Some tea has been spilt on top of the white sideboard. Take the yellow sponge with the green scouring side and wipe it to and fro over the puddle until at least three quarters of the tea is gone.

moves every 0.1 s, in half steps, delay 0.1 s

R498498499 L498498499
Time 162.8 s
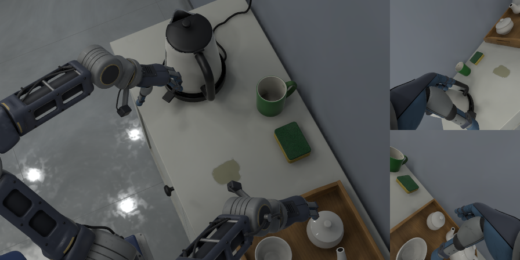C565 R536835350500600500592500540081t513490603i518589604m503590605r489590602e470753277 L466833424500600500408500461081t513510603i518411604m503411605r489410602e384776359

L508502493
L524508486
L546520475
L568530465
L582538463
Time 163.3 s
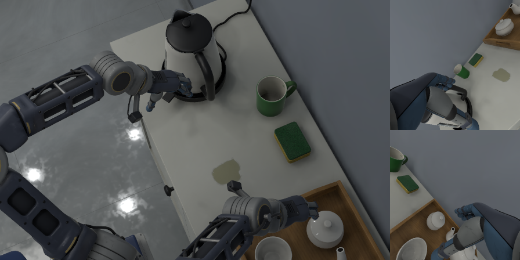C565 R536835350500600500592500540081t513490603i518589604m503590605r489590602e470753277 L474836420500600500408500461081t513510603i518411604m503411605r489410602e388774360

L588542465
L590544470
L590546475
L590548479
L590548486
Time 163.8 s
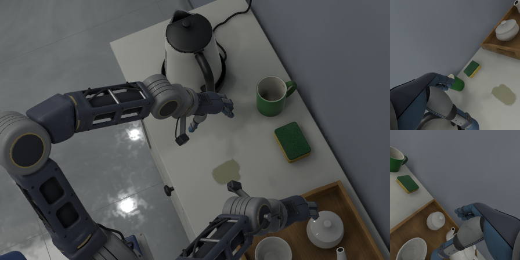C565 R536835350500600500592500540081t513490603i518589604m503590605r489590602e470753277 L498849412500600499408499461081t513510603i518411604m503411605r489410602e409765366

L586550493
L584550497e596508537
L582552500e593516538
L582554505e598522534
L573548509e590524527
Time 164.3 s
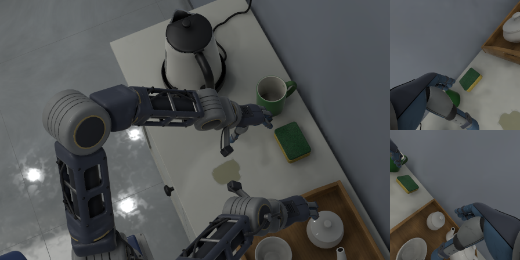C565 R536835350500600500592500540081t513490603i518589604m503590605r489590602e470753277 L521863412500600499408500460081t513510603i518411604m503411605r489410602e436766376

L559540510e570524523
L547534510e552526527
L547534510e534538542
L557542513e524562564
L564546517e523580574
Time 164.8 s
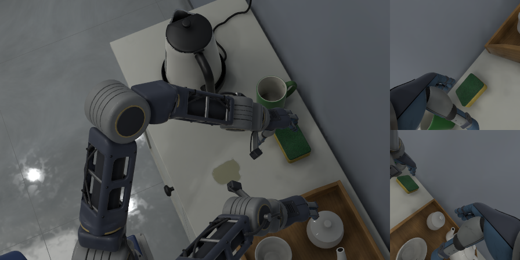C565 R536835350500600500592500540081t513490603i518589604m503590605r489590602e470753277 L537875415500600499408499461081t513510603i518411604m503411605r489410602e453774385

L556538515e518574563
L538524510e512554544
L518510505e506528522
Le502508505
L498498499
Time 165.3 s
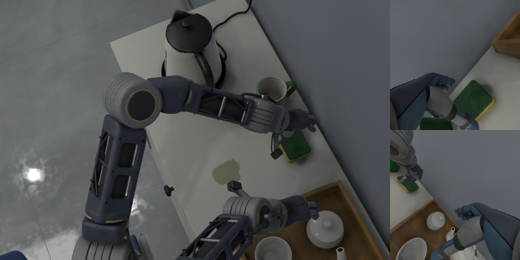C565 R536835350500600500592500540081t513490603i518589604m503590605r489590602e470753277 L548882418500600500408500460081t513510603i518411604m503411605r489410602e457790399

R499498497
hold
hold
L497496496
hold
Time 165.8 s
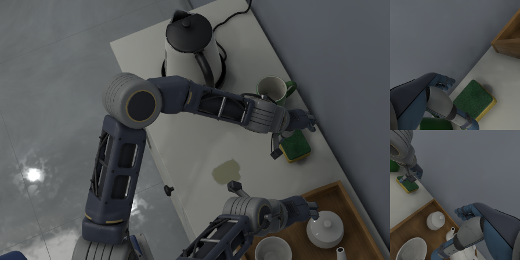C565 R536835350500600500592500540081t513490603i518589604m503590605r489590602e470753277 L548883418500600500408500460081t513510603i518411604m503411605r489410602e457790399

hold
L498500499
L497508496
L498518495e501514510
L498528495e497530521
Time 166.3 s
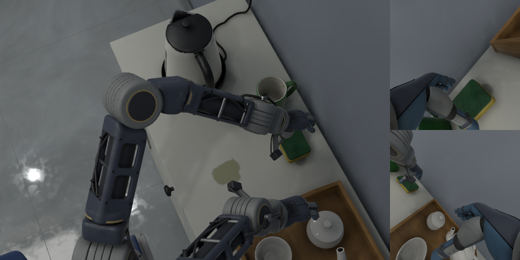C565 R536835350500600500592500540081t513490603i518589604m503590605r489590602e470753277 L548883417500600500408500460081t513510603i518411604m503411605r489410602e457790399

L497534498e493538528
L497532498e493538526
L498524499e493532521
L498512499
hold
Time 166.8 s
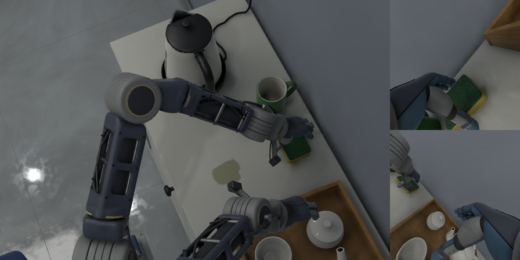C565 R536835350500600500592500540081t513490603i518589604m503590605r489590602e470753277 L548892417500600500408500460081t513510603i518411604m503411605r489410602e455799405

hold
Lt500495501i500505501m500506500r500506500
Lt500489501i500512501m500512500r500512500
Lt500488501i500513501m500512500r500512500
Lt500491500m500507500r500506500
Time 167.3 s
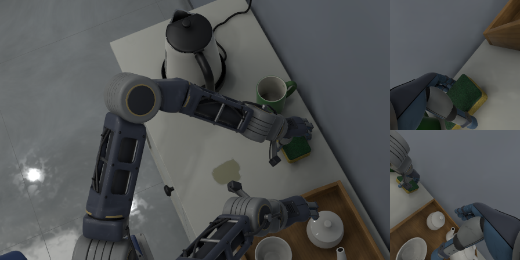C565 R536835350500600500592500540081t513490603i518589604m503590605r489590602e470753277 L548892417500600500408500460071t513503605i518420606m503419605r489418602e455799405

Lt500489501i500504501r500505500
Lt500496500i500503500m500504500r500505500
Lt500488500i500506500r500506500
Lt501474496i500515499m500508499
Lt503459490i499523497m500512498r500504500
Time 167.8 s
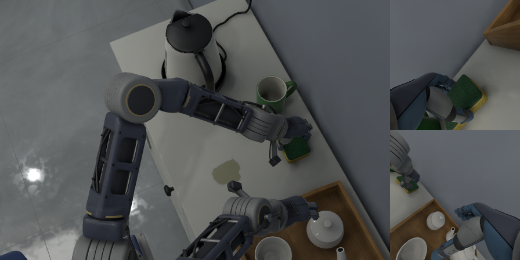C565 R536835350500600500592500540081t513490603i518589604m503590605r489590602e470753277 L548892417500600500408500460055t513493605i518427606m503425605r490426602e455799405

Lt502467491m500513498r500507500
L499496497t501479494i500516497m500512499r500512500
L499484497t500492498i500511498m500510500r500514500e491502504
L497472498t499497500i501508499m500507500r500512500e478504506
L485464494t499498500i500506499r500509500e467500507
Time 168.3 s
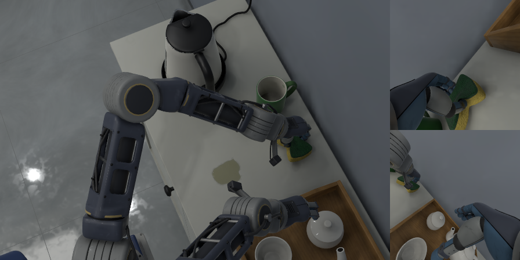C565 R536835350500600500592500540081t513490603i518589604m503590605r489590602e470753277 L548890417500600500408500460025t514476603i517438605m503437605r489436603e455799405

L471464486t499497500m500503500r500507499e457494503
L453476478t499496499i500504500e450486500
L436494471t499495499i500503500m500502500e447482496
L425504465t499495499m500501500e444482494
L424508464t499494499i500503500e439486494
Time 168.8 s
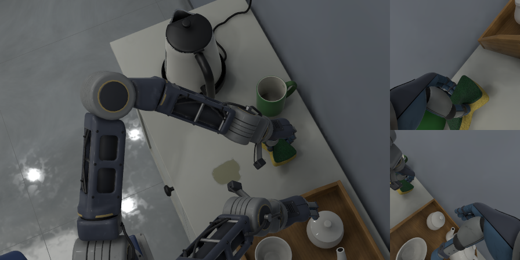C565 R536835350500600500592500540081t513490603i518589604m503590605r489590602e470753277 L536885412500600500408500460034t514485605i517438606m503439605r489441603e443797406

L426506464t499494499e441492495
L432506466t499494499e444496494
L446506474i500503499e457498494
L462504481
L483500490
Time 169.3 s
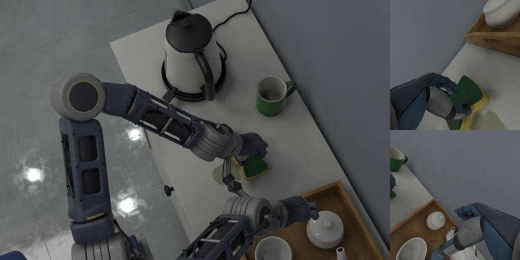C565 R536835350500600500592500540081t513490603i518589604m503590605r489590602e470753277 L519887404500600500408500460037t514488605i517437606m503438605r489442602e427795404

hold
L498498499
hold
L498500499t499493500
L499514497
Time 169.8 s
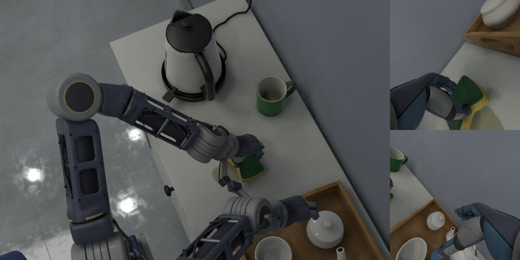C565 R536835350500600500592500540081t513490603i518589604m503590605r489590602e470753277 L517887403500600500408500460037t514488605i517437605m503438605r489442602e425795404

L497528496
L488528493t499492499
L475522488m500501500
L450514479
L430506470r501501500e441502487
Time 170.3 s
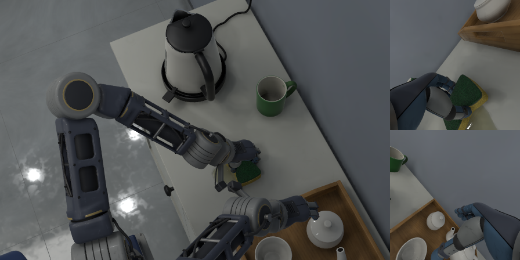C565 R536835350500600500592500540081t513490603i518589604m503590605r489590602e470753277 L514893402500600500408500461038t514488605i517436605m503438605r489441602e423801407

L421502465e434496479
L424502467e435498477
L446502477r500502499e452500483
L473502487r500502499e479500493
L506502501r500502499e511500504
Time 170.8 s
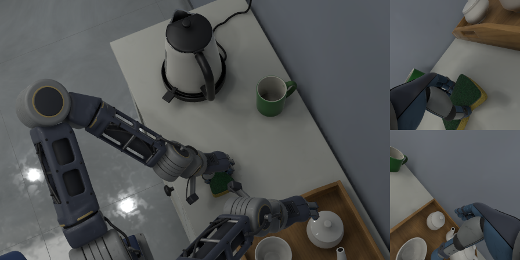C565 R536835350500600500592500540081t513490603i518589604m503590605r489590602e470753277 L498893395500600500408500460038t514488605i517436605m503437606r490439603e408801403

L537502516r500501500e540502515
L562500528e562504521
L576500533e572504522
L570500530e567506519
L555500524e552506513
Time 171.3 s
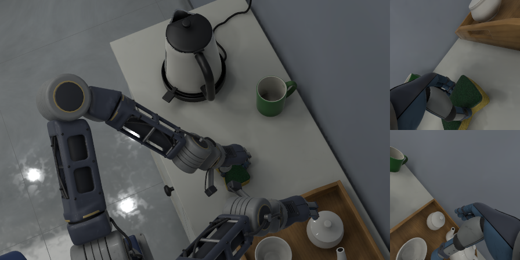C565 R536835350500600500592500540081t513490603i518589604m503590605r489590602e470753277 L509893400500600500408500460040t513490605i517437605m503438606r489439603e418801406

hold
L497500498
L463498484
L438500472
L423502466e432500483
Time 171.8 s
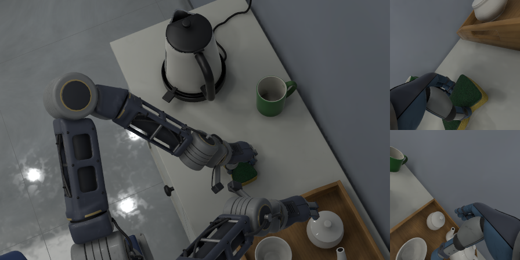C565 R536835350500600500592500540081t513490603i518589604m503590605r489590602e470753277 L513893401500600500408500460039t513489605i517437605m503437606r489438603e422801407

L423502466r500502499e432496478
L439500473e446498481
L463500484r500501499e467500489
L497502498
L528502511r500501500
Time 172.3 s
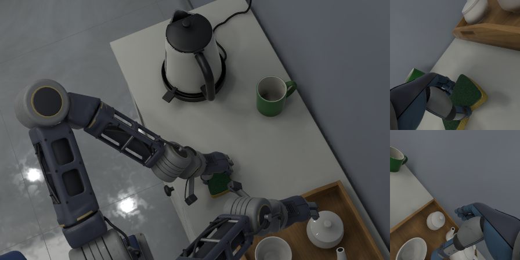C565 R536835350500600500592500540081t513490603i518589604m503590605r489590602e470753277 L497893395500600500408500460039t513489605i517437605m503437606r489437602e407801403

L555500524r501500500e556502518
L574500532e573500520
L582500537e578504521
L581500536e574506519
L567500528r499500500e561506514
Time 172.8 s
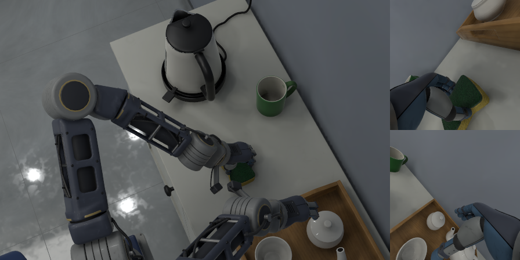C565 R536835350500600500592500540081t513490603i518589604m503590605r489590602e470753277 L515893402500600500408500460040t513490605i517437605m503438606r490436602e421801407

L548500520e543506508
L525500512
hold
hold
hold
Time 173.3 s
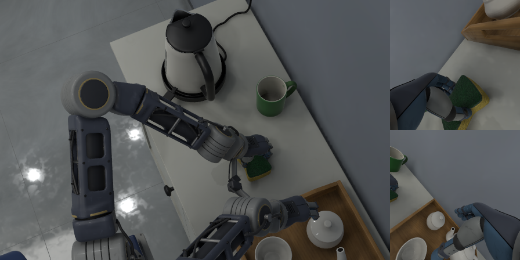C565 R536835350500600500592500540081t513490603i518589604m503590605r489590602e470753277 L523893406500600500408500460040t513490605i517437605m503438606r489435602e431801408

L506484501
L515468506
L532460513
L549462523r501500500
L568476531e561490493
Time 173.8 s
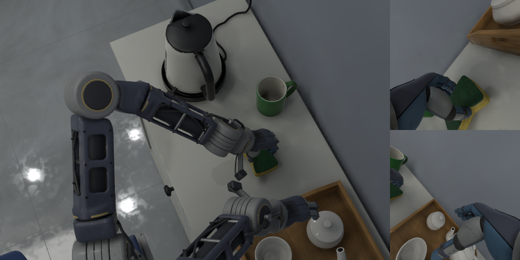C565 R536835350500600500592500540081t513490603i518589604m503590605r489590602e470753277 L528887408500600500408500460040t513490605i517437605m503437606r489435602e434797406

L576492536e561522509
L573506534e551550524
L562518528e545554523
L540526518
L520528509
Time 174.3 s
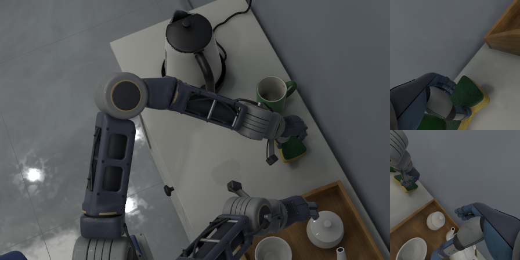C565 R536835350500600500592500540081t513490603i518589604m503590605r489590602e470753277 L547888416500600499408499460040t513489605i517437605m503437606r490434602e448803408

L505518503
hold
hold
L498498499
Li500503500r499500500
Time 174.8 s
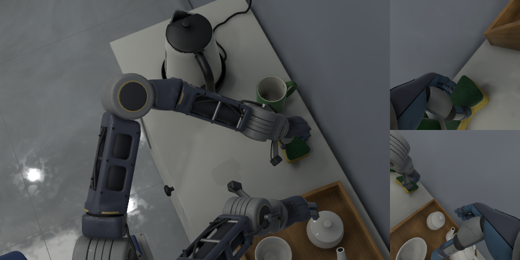C565 R536835350500600500592500540081t513490603i518589604m503590605r489590602e470753277 L548892417500600500408500460040t513489605i517437605m503437606r490434602e451808410

Lt500498501i500497501m500496500r500495500
Lt500509501i500486501m500485500r500487501
Lt500516499i500482500m500480500r500483500
Lt500515498i500484499m500481499r500485499
Lt500511498i500488498r500491499
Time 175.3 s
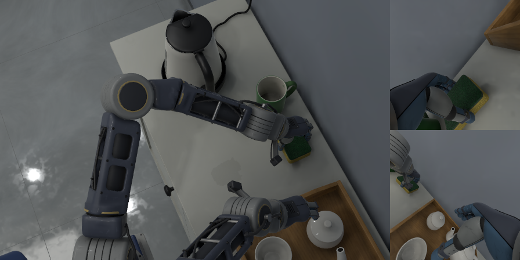C565 R536835350500600500592500540081t513490603i518589604m503590605r489590602e470754277 L548892417500600500408500460067t513501605i517421606m503421606r490419603e451807410

Lt500505499i500495499m500495499
Lt500501500m500499500
L499496497
L499482497
L498462499
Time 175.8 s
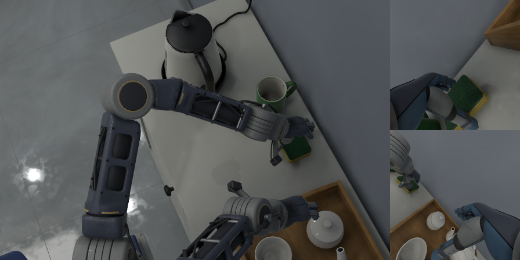C565 R536835350500600500592500540081t513490603i518589604m503590605r489590602e470754277 L548892417500600500408500460081t513508604i517414605m503413605r490413602e451807410

L498442499
L495428497
L485420494
L473420487
L456424480
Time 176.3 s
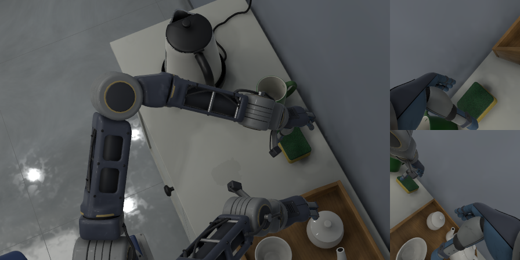C565 R536835350500600500592500540081t513490603i518589604m503590605r489590602e470753277 L546874416500600500408500460081t513508604i517414605m503413605r490413602e447798406

L441428474
L433434472
L436442471
L449456476
L465470485
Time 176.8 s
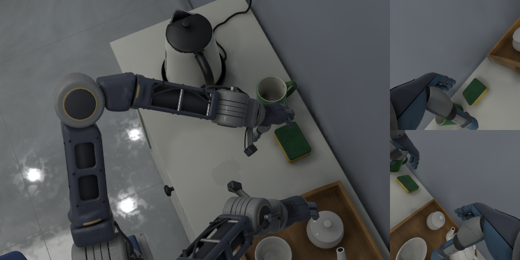C565 R536835350500600500592500540081t513490603i518589604m503590605r489590602e470754277 L531857410500600500408500460081t513508604i517414605m503413605r490413602e430785397

L482484492
hold
hold
hold
hold
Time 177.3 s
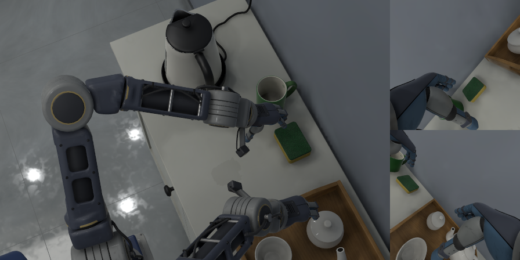C565 R536835350500600500592500540081t513490603i518589604m503590605r489590602e470754277 L528854408500600500408500460081t513508604i517414605m503413605r490413602e426782394

hold
hold
hold
hold
hold
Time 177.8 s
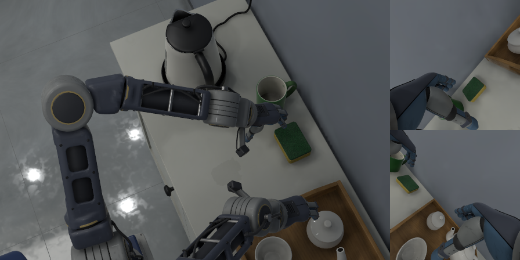C565 R536835350500600500592500540081t513490603i518589604m503590605r489590602e470754277 L528854409500600500408500460081t513508604i517414605m503413605r490413602e426783394

hold
hold
hold
hold
hold
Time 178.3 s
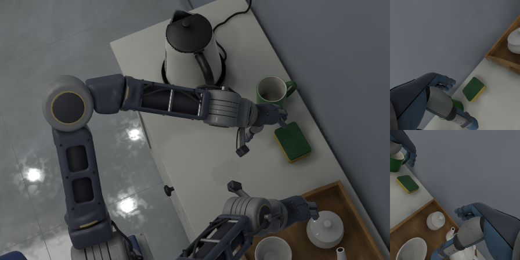C565 R536835350500600500592500540081t513490603i518589604m503590605r489590602e470754277 L528854409500600500408500460081t513508604i517414605m503413605r490413602e426783394

hold
hold
hold
hold
hold
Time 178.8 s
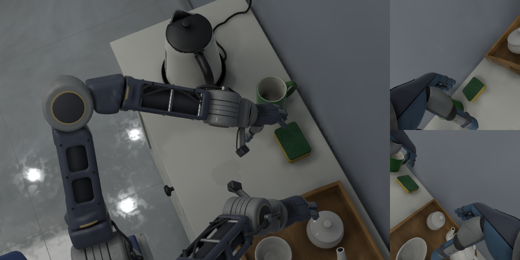C565 R536835350500600500592500540081t513490603i518589604m503590605r489590602e470754277 L528854409500600500408500460081t513508604i517414605m503413605r490413602e426783394

done
